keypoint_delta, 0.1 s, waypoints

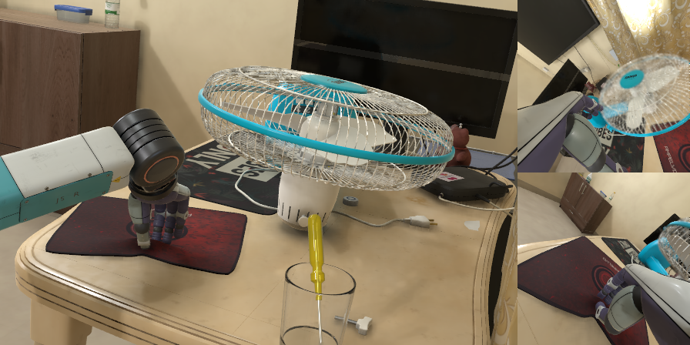R -120 388 869, 1 99 12, 4 -12 99, 5, tips 17 42 117, 21 63 122, 4 62 122, -13 61 120, -28 63 108. L -103 20 1080, 0 100 0, -92 0 -40, 93, tips 15 10 122, 21 -103 119, 4 -105 123, -13 -106 119, -28 -102 98. Camera 402, 3 29 96, 99 -12 0

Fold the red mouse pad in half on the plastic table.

R500503501499499505498501494t501508497i499490498m500497499r500497500l500498500 L501500500
